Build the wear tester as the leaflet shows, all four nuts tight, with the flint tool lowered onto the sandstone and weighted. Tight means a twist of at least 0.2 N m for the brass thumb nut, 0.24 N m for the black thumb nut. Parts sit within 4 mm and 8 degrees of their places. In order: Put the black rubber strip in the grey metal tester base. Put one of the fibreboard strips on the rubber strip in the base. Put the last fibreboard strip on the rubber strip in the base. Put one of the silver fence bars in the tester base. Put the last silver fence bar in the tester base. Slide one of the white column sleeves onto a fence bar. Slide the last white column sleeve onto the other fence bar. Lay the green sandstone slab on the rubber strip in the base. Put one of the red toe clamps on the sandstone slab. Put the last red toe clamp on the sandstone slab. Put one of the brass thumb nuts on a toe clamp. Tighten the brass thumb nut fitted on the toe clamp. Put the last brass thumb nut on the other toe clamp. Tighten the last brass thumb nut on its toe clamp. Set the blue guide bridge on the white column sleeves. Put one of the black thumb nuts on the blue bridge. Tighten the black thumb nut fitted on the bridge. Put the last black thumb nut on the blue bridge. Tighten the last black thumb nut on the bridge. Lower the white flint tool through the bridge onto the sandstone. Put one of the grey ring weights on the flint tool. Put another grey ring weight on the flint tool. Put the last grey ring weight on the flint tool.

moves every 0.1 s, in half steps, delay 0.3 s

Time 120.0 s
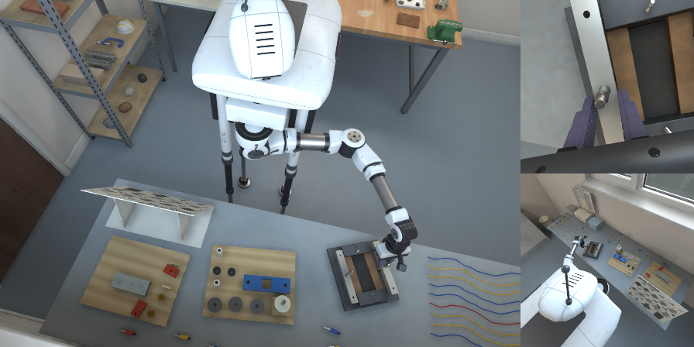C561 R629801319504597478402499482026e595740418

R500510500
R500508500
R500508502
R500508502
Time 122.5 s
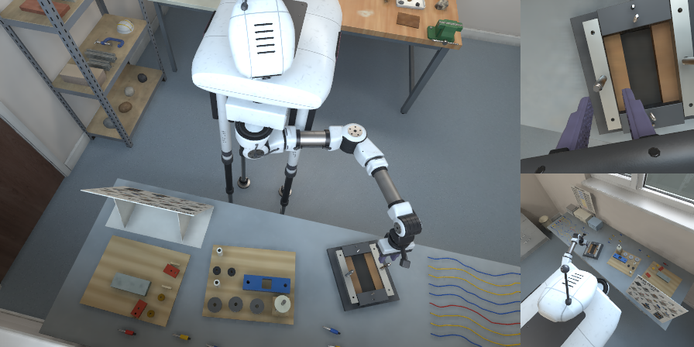C561 R626785320504597478402500482038e595733419

R366512512506500503500
R358512511506500503500
R358514511506500503500
R358512511508502503500
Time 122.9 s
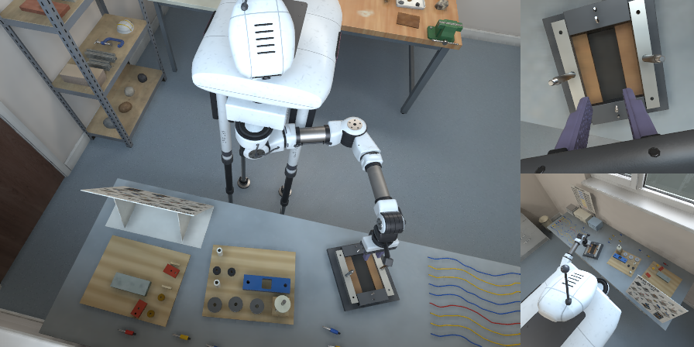C561 R608782321504598481402501482038e594729423

R360512513508502503500
R358512513506500503500
R358512511506500503500
R358512511506500501500
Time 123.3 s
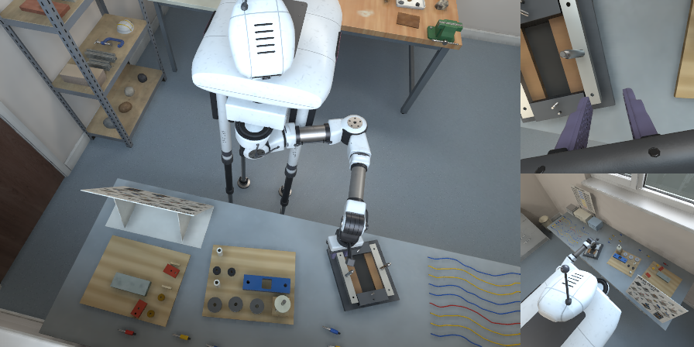C561 R579785324503599485402500482038e594726422

R360512511506500501500
R360512511506502503500
R360512511508502503500
R358512513e471500386
